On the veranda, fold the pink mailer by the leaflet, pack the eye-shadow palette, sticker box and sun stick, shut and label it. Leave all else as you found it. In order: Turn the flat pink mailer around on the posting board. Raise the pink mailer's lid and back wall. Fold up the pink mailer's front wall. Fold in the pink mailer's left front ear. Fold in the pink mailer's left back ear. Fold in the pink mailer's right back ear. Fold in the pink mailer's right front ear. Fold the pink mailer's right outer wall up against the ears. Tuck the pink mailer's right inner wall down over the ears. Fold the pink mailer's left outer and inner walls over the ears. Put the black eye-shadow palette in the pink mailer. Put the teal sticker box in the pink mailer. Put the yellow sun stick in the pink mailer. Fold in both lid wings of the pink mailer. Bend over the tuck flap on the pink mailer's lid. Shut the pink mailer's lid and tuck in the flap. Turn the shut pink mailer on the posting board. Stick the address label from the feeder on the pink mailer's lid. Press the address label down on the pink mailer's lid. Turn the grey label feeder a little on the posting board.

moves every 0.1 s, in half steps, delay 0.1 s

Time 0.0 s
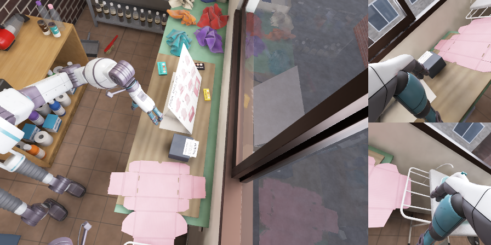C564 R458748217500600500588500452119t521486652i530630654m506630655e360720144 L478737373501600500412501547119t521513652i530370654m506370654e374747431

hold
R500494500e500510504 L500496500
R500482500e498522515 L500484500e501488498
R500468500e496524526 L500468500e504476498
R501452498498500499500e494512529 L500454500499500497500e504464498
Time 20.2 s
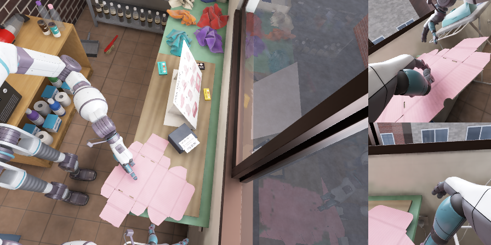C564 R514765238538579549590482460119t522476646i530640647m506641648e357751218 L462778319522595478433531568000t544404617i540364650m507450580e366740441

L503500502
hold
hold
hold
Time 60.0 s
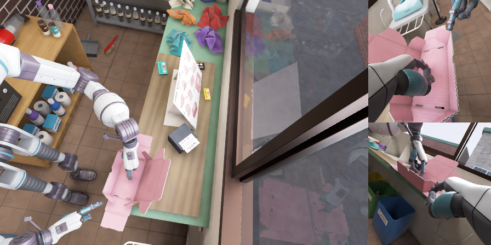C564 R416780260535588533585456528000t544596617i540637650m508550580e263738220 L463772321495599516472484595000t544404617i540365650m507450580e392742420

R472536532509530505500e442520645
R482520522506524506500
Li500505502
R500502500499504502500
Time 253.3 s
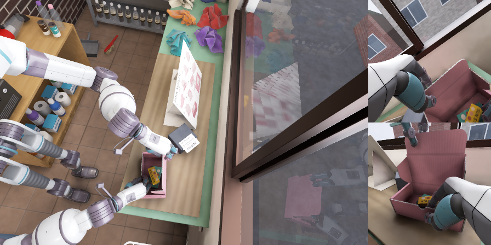C564 R477767298509580560598482509000t524553650i529571654m506570653e343752217 L503721317517599496403517519019t521461653i530424654m506420655e421728413

Lt500497499i500499500m500501499
Lt501491498i500504499m500503499
Lt500501501i500500501m500502501
Lt500499500i500502500m500501500
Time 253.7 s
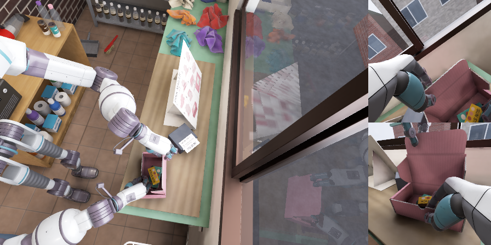C564 R477767298509580560598482509000t524553650i529571654m506570653e343752217 L503721317517599496403517519008t522454651i530428653m506424653e421728413

Lt499506502i500497501m500500501
Lt500502501i500501500m500501500
Lt500501500m500500501
Lt500494498i500505499m500502499
Lt500497500i500502500m500503500
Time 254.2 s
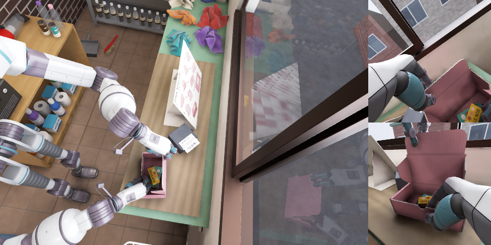C564 R477767298509580560598482509000t524553650i529571654m506570653e343752217 L503721317517599496403517519009t522456653i530428654m506425655e421728413

Lt500499500m500501500
Lt501493498i500505498m500503499
Lt502483494i500512495m500506497
Rt497513494i500485494m500497499 Lt502480493i499514495m500507497
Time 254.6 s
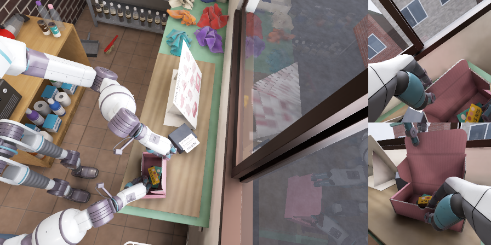C564 R477767298509580560598482509000t524553650i529571654m506570653e343752217 L503721317517599496403517519001t522452652i530431653m506430653e421728413

R498518503 L502502501501500498500
L497504501499500486500
L492508502496500472500i500515495m500502500
L486510501494500464500i500516494
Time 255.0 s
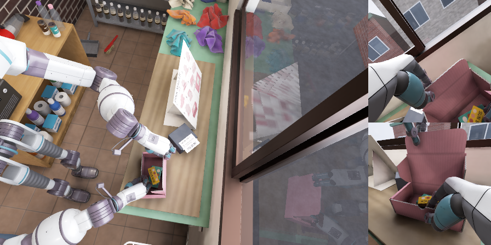C564 R477767298509580560598482509000t524553650i530571654m506570653e343752217 L502722317526596495405526518000t522450651i529430654m506433652e417730416

L486510501493502461500t502483494m501503500
L487510502491502460500
L487512502491500460500e435530536
L486516501493500461500i500517493m500504498e432532529
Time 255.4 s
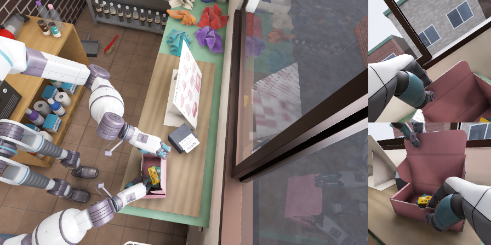C564 R477767298509580560598482509000t524553650i530571654m506570654e343752217 L500723317551585490416552516000t522449652i529430655m507433653e405737423

L483522501493500461500e426534523
L483524501491500460500
L481526500491502460500
L483526501491502460500
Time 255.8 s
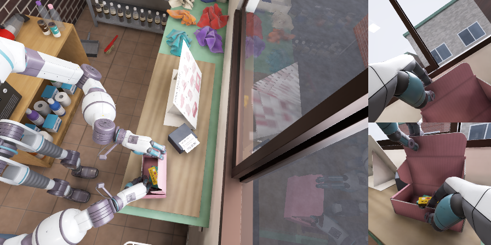C564 R477767298509580560598482509000t524553650i530571654m506570654e343752217 L497725317572568486433573513000t522449651i530429655m506433653e390744426

L486530501491500460500
L492534502491500460500e420538485
Rt497511496i499486495 L499538502494500459500t501486495i499519493m500506497e430532484
R498514503499504502500t496508497i499488496m500498499 L505544503494500459500e445526479
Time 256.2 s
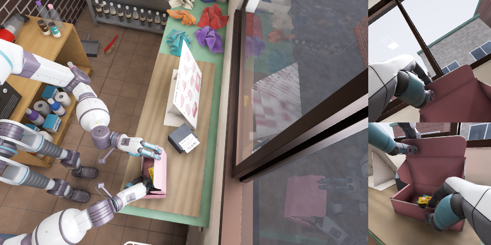C564 R477767298509580560598482509000t524553650i530572654m506570654e343752217 L494728317588544483456590508000t522447651i531428655m506431653e374751424

R501512503499508502500t497506498i500491497m500499500 L508548502493500461500t501485494i498518494m500506498e465518481
R503510502499510502500t499503499i500497499 L512548503492500463500
R503508502497512501500t501500500i501500500m500499500 L518544501493500461500
R504504500499512502500i500501500m500500499 L528546503493500461500
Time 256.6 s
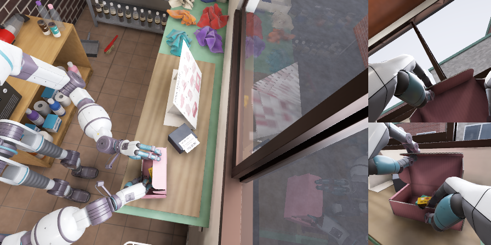C564 R477767298513580559598482502000t524553650i530572654m506571654e341754221 L496734317597518481483598503000t522448651i530430655m505430654e371754421

R506502501499512502500t500501500i500499500 L537546504494502464500t503483493i499515494m501507497
R506498501499512502500t499501500i500499500 L530532504496502479500
R505494499500512500500t499500499i500501500m500501500 L515520502
R502480489t499497499i500505500m500504500 L503514502499500502500
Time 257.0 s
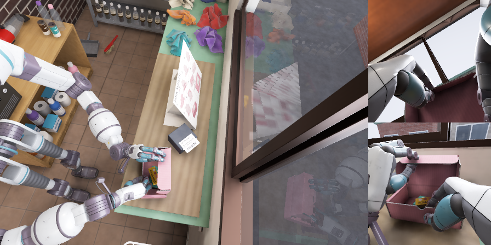C564 R478766298517580558598483494001t524550651i530572654m506571653e339756227 L501738317598499480501600500000t521449652i529430655m506428654e379752419

R495464476t498488500i500509500m500509501
R493454465t497482502i500509500m500510501
R493452465t498486502
R490448466499500502500t499493502
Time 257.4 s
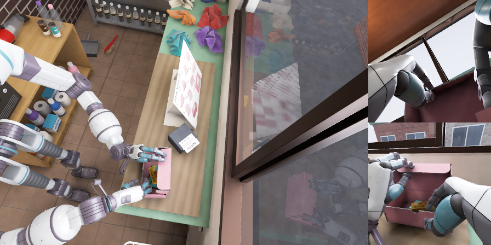C564 R476758292518580557598483493027t522535652i530582654m506582654e339754222 L501738317598499480501600500000t521449652i529430655m506428654e380752418

R490442466
R502436462495496509500m500501500
R517428459493492517500t500499500i499501500m500502500
R541424459493492524500t500496500i499505500m500505500
